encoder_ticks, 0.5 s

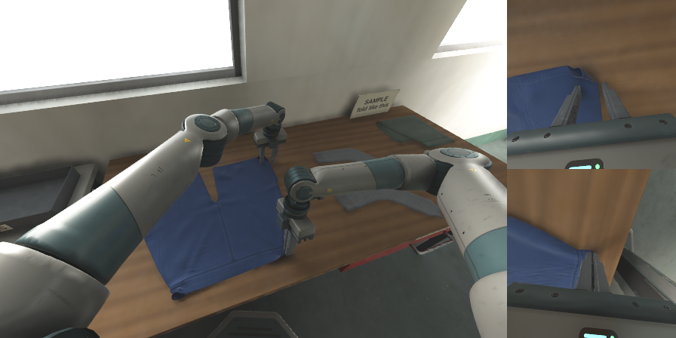R joints 75 32 -99 126 -96 83 163, 370 -101 830, -25 1 -97, -90 -37 23, 2. L joints 83 -10 -111 29 -81 72 60, 783 -41 825, 9 3 -100, 33 -94 0, 45. Torso joints 714. Base. Head 2 46. Camera 137 1 1440, 69 3 -72, 4 -100 0
2902,2408,923,3483,959,2988,3907,2,2995,1932,785,2383,1129,2863,2727,45,714,0,0,2048,2071,2571

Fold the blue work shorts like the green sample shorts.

2902,2408,924,3483,960,2988,3907,0,2991,1933,788,2382,1130,2861,2721,45,714,0,0,2048,2073,2572
